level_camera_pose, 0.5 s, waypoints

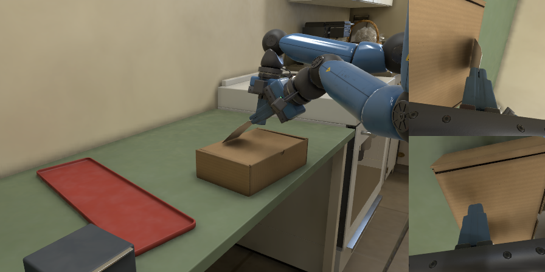R 160 266 998, -18 98 -13, 73 4 -69, 0. L 131 230 887, -59 59 55, -43 -81 40, 0. Base. Camera 1172, -1 30 95, 100 2 0
R540567499482598487573504431000 L533557472441559555457419540000 B500500500

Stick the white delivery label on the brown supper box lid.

R529568489490599495572504431000 L536569470444563553454422543000
